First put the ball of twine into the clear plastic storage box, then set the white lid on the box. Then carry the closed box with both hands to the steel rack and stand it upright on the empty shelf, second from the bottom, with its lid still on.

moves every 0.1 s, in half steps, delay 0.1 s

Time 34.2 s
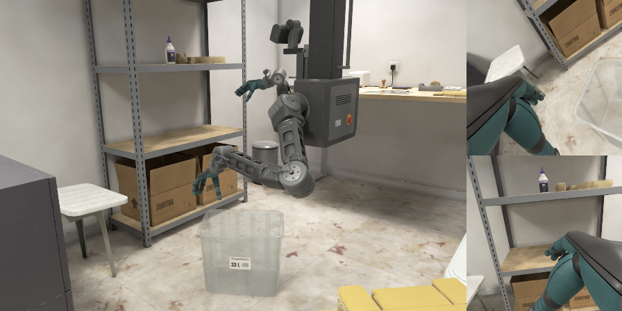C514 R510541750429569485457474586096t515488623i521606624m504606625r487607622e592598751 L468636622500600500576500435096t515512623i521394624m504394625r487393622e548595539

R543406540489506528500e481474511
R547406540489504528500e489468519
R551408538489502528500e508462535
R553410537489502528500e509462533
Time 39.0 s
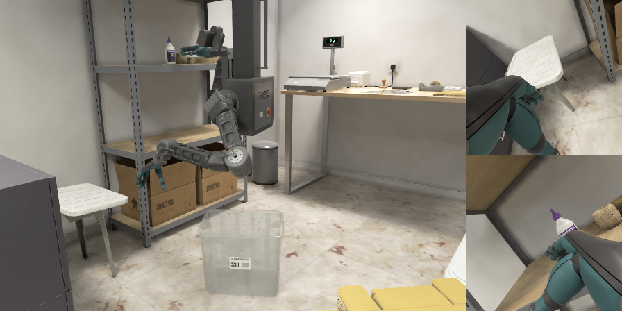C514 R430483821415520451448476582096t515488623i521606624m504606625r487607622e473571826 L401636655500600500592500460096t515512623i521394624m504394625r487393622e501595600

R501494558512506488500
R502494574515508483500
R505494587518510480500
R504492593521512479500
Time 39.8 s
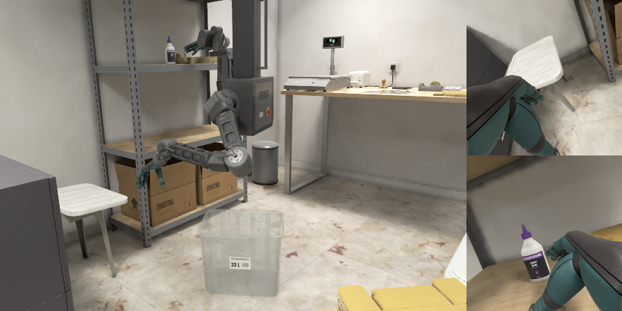C514 R431481855419552473452468581096t515488623i521606624m504606625r487607622e485556841 L401636655500600500592500460096t515512623i521394624m504394625r487393622e501595600

R507480572521512479500
R508478571521512479500
R507478570521514479500
R506478565521512479500
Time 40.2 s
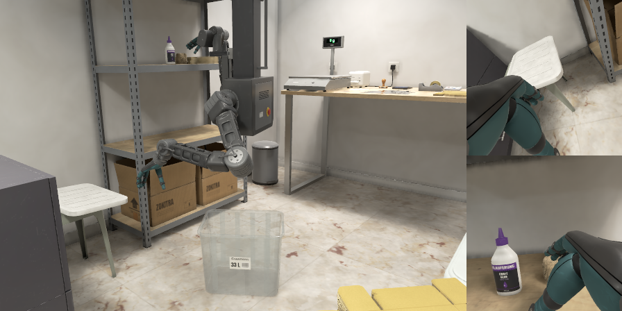C514 R432477871427568489453463580096t515488623i521606624m504606625r487607622e492544846 L401636655500600500592500460096t515512623i521394624m504394625r487393622e501595600

R507480559520510481500
R506484552517510484500
R503488539512508488500
R503492526510506494500
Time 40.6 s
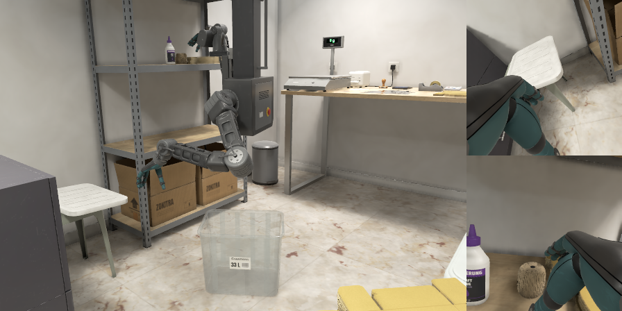C514 R434473884437578504453458578096t515488623i521606624m504606625r487607622e496534847 L401636655500600500592500460096t515512623i521394624m504394625r487393622e501595600

R501496512
R499500502501502498500
hold
hold
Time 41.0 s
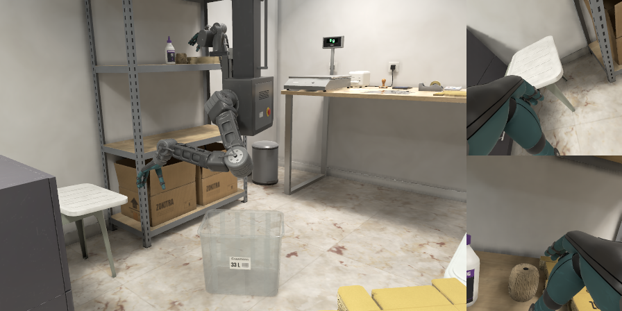C514 R434473887439579507454457578096t515488623i521606624m504606625r487607622e497532847 L401636655500600500592500460096t515512623i521394624m504394625r487393622e501595600

R489504508500498500500
R475512519498496499500
R459520529496494498500
R449526538495494497500
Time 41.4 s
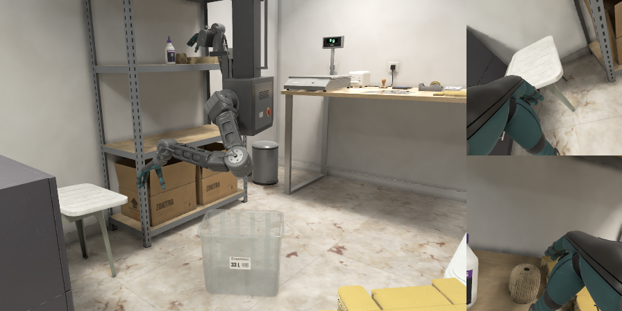C514 R431475889440580505452458577096t515488623i521606624m504606625r487607622e496531847 L401636655500600500592500460096t515512623i521394624m504394625r487393622e501595600

R446532538495494497500
R448536535496494498500
R455536525496496498500
R462536515
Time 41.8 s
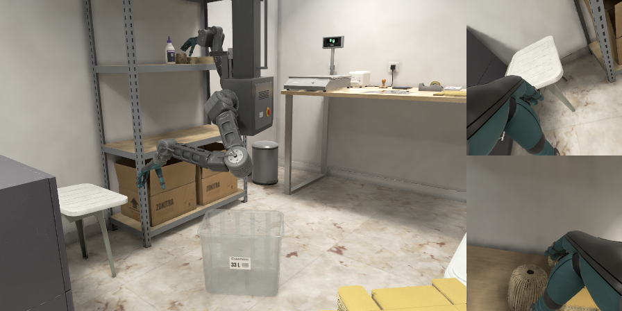C514 R418482897441581499447463576096t515488623i521606624m504606625r487607622e492530844 L401636655500600500592500460096t515512623i521394624m504394625r487393622e501595600

R467538509
R470540503500500500500
R476534500
R482524500
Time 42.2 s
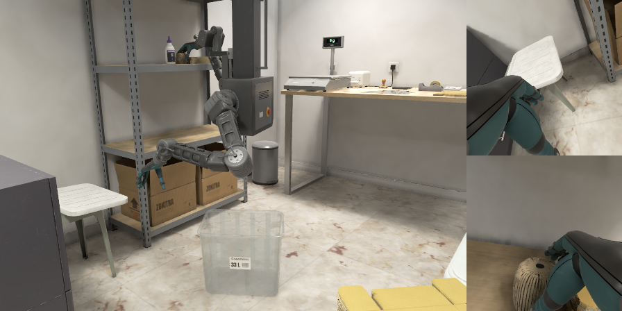C514 R412490898442581499447463576096t515488623i521606624m504606625r487607622e490534844 L401636655500600500592500460096t515512623i521394624m504394625r487393622e501595600

R491512500
hold
R500500500
Rt500505501i500495501m500495500r500495500
hold
Ri500493501m500495500r500495500
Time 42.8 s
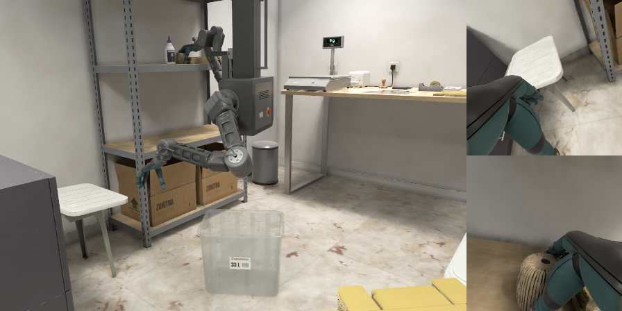C514 R410492898441581499447463576096t515489623i521604625m504605625r487606622e490536844 L401636655500600500592500460096t515512623i521394624m504394625r487393622e501595600

Rt500507500i500494500m500495500r500495500
Ri500495500m500495500r500495500
Rt500506500i500496500m500495500r500495500
Rt500506500i500495500m500495500r500495500
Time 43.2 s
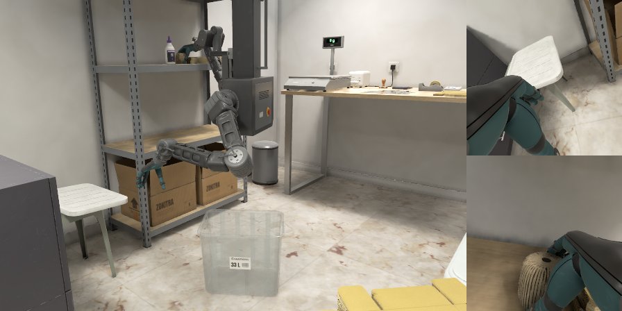C514 R410492898442581499447463576084t515498624i521595625m504598625r488598622e490536844 L401636655500600500592500460096t515512623i521394624m504394625r487393622e501595600

Rt500507500i500495500m500495500r500495500
Rt500507500i500496500m500495500r500495500
Rt500501500i500501500m500495500r500495500
Rm500495500r500495500
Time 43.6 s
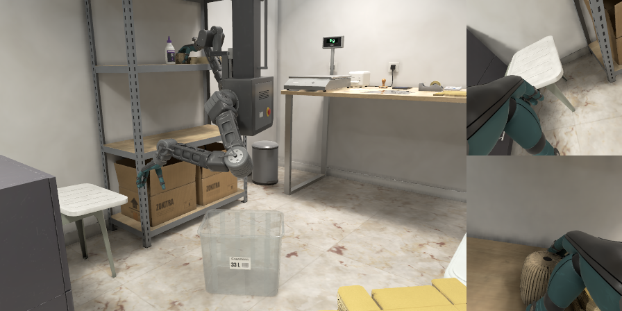C514 R410492898442581499447463576075t515502624i521592625m504592625r488592622e490536844 L401636655500600500592500460096t515512623i521394624m504394625r487393622e501595600

Rm500495500r500495500
Rm500495500r500495500
Rt500506501i500498500m500499500r500498500
Rt500514501i500494501m500499500
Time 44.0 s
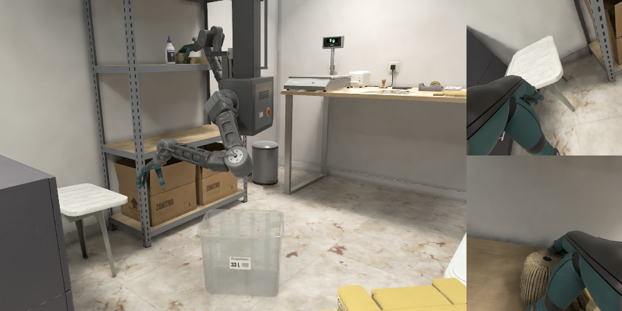C514 R410492898442581499447463576074t515501624i521593625m504588625r488586622e490536844 L401636655500600500592500460096t515512623i521394624m504394625r487393622e501595600

Rt500520500i500490501m500497500
Rt500519499m500494499
Ri499490500
Rm500493499
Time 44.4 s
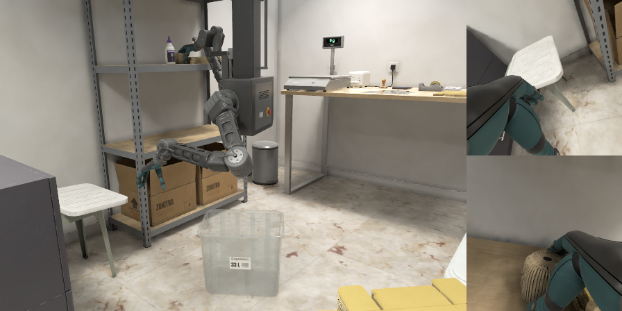C514 R410492898442581499447463576070t515505625i521592626m504589625r488585622e490536844 L401636655500600500592500460096t515512623i521394624m504394625r487393622e501595600

hold
hold
R504484497
R507464495
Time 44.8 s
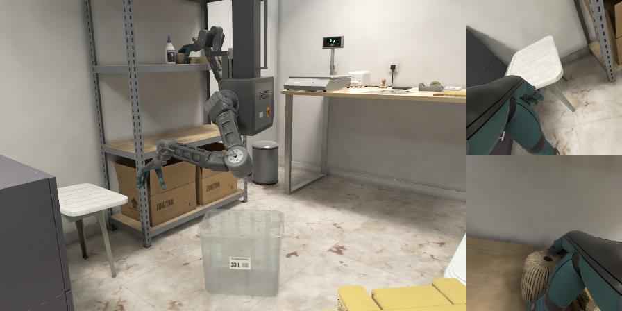C514 R410492898442581499447463576070t515505624i521590625m504588625r488585622e490536844 L401636655500600500592500460096t515512623i521394624m504394625r487393622e501595600

R516444490
R527436484
R552448479500502500500
R576468472500504500500
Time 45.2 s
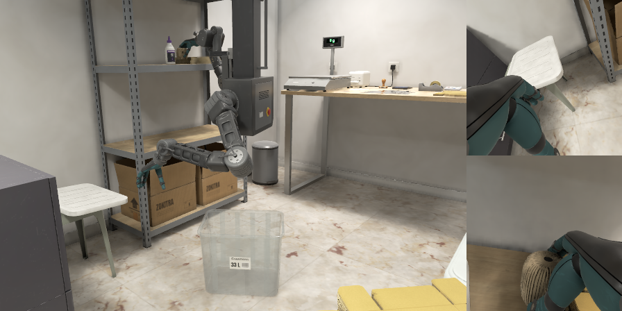C514 R414482896441581499447463576070t515505624i521590625m504588625r488585622e490528843 L401636655500600500592500460096t515512623i521394624m504394625r487393622e501595600

R590482465500506500500
R593488463500506500500
R587492466500504500500
R576494472501504498500
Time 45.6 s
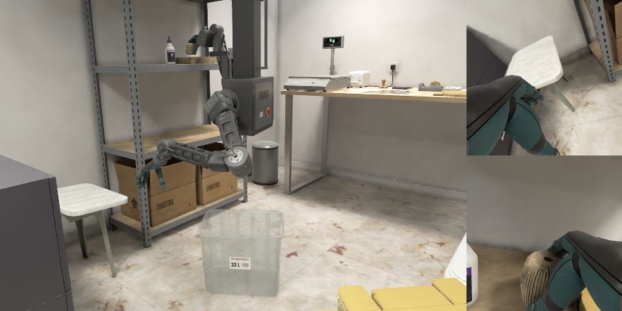C514 R432477889441581501450463578070t515505624i521590625m504588625r488585622e495531847 L401636655500600500592500460096t515512623i521394624m504394625r487393622e501595600

R555496478
R536496484498500499500
R519498493498500499500
hold
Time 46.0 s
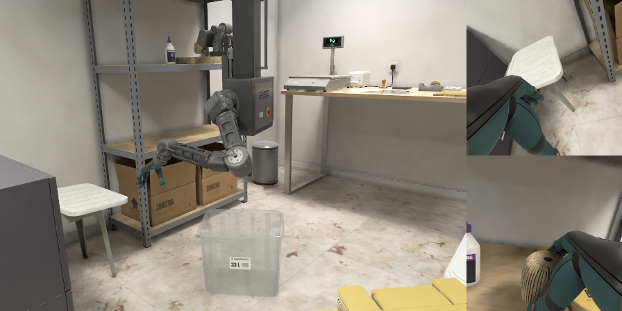C514 R445476885442581503452463579070t515505624i521590625m504588625r488585622e500534849 L401636655500600500592500460096t515512623i521394624m504394625r487393622e501595600

hold
hold
B499501502
B495502508
B490503516
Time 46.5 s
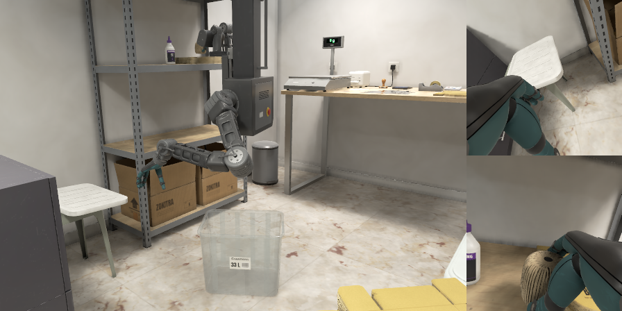C514 R445476884442581502452463579070t515505624i521590625m504588625r488585622e500534849 L401636655500600500592500460096t515512623i521394624m504394625r487393622e501595599

B484505525
B478507534
B473510542
B468513549
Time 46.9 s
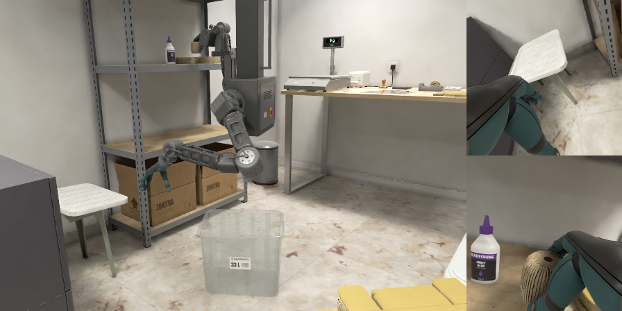C514 R437475872442581497445463575070t515505624i521590625m504588625r488585622e493533840 L413636640500600500595500468096t515512623i521394624m504394625r487393622e521595592

B464515556
B460519562
B457523568
B454527572
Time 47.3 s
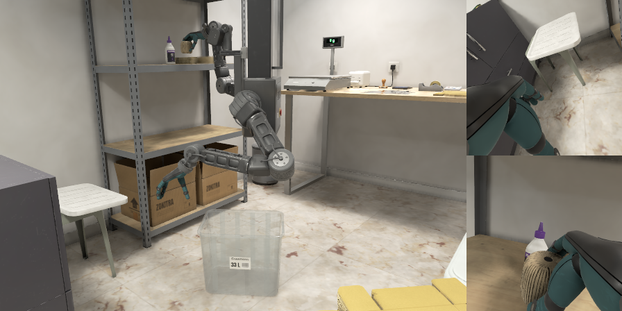C514 R425475848443581489434463566070t515505624i521590625m504588625r488585622e486533826 L436636615500600500598500483096t515512623i521394624m504394625r487393622e546595584

B452532576
B452537579
B453540581
B455543582
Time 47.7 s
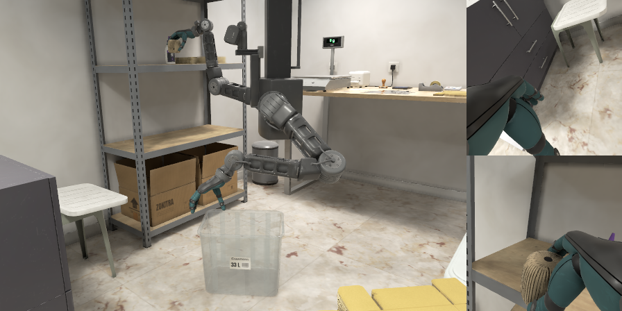C514 R412476803447581476421463549070t515505624i521590625m504588625r488585622e477533796 L476636579500600500600500506096t515512623i521394624m504394625r487393622e591595574

B458546582
B461548581
B465549579
B470549576
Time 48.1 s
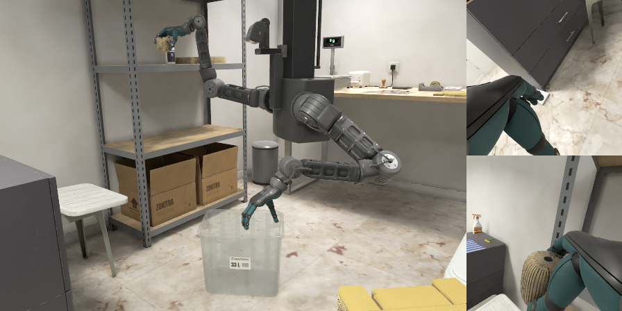C514 R407476747455581464411463528070t515505624i521590625m504588625r488585622e472533756 L525636545500600500595500530096t515512623i521394624m504394625r487393622e637595569

B475547573
B479545569
B483542563
B487538557
